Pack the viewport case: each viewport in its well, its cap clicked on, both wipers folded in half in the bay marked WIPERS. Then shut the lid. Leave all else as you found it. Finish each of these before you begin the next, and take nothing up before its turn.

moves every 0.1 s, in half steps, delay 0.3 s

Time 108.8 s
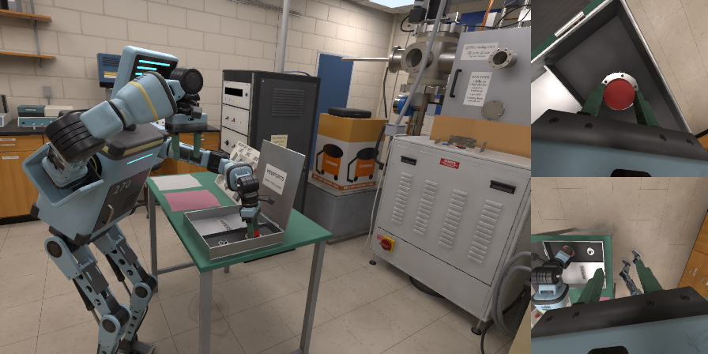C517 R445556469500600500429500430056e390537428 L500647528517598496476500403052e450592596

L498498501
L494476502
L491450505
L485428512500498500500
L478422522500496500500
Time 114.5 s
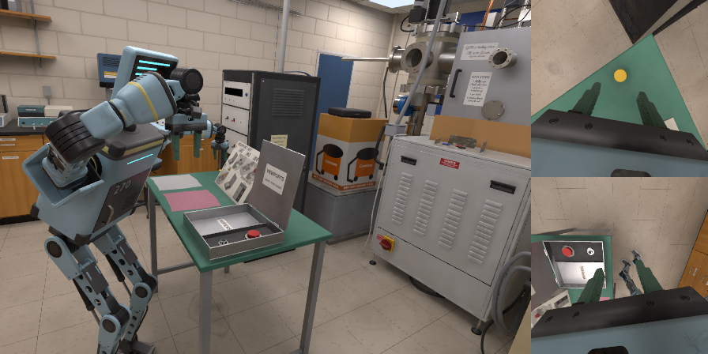C517 R445556469500600500429500430056e390538428 L431631753504599516597500476062e374574691

L504564511
L503554509
L503542508
L501530504
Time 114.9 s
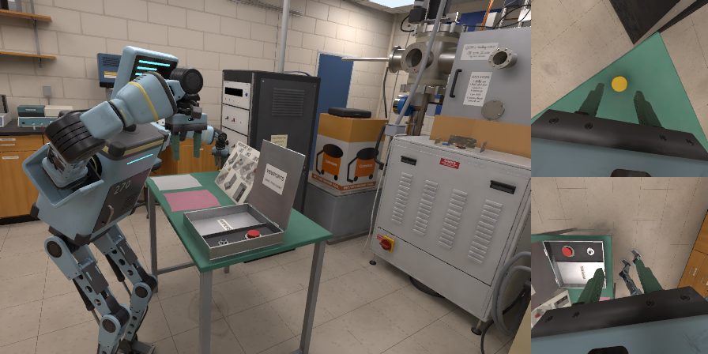C517 R445556469500600500429500430056e390538428 L432645756504599516597500476054e380577691

L501516502
hold
hold
hold
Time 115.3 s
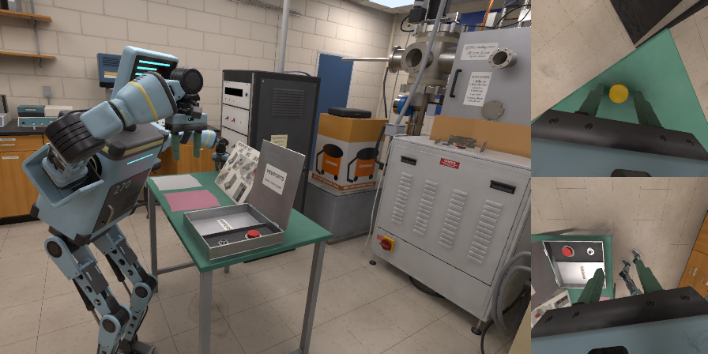C517 R445556469500600500429500430056e390538428 L432652757504599516597500476054e384579690

L500500500499500498460
L500500500499500498460
L500500500500500500460
L500500500500500500463
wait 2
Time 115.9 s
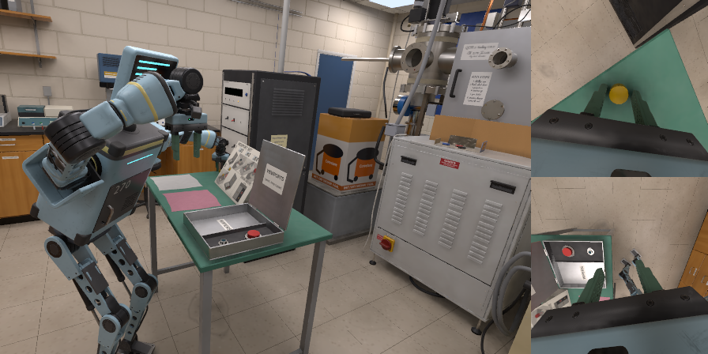C517 R445556469500600500429500430056e390538428 L432652757505599516597499476031e383579690

L499486498
L498464494
L496438489
L496418482500498500500e460484506
